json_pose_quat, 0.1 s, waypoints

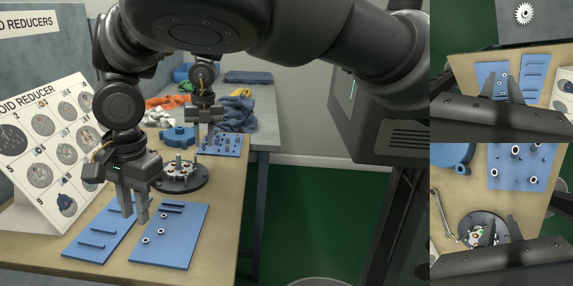R 488 -70 927, 1 0 -100, -95 -31 -1, 27. L 520 330 968, 0 0 -100, 96 -29 0, 26. Base. Camera 300 713 1306, 17 -89 -43, -98 -19 0
{"right": {"position": [0.488, -0.070, 0.927], "rotation": [0.003, -0.808, 0.589, -0.001], "gripper": 0.027}, "left": {"position": [0.520, 0.330, 0.968], "rotation": [0.001, -0.802, -0.598, -0.002], "gripper": 0.026}, "base": [0.000, 0.000, 0.000]}

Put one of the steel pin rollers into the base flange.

{"right": {"position": [0.506, -0.142, 0.915], "rotation": [0.002, -0.807, 0.591, 0.000]}, "left": {"rotation": [0.001, -0.798, -0.603, -0.002]}, "base": [0.000, 0.000, 0.001]}
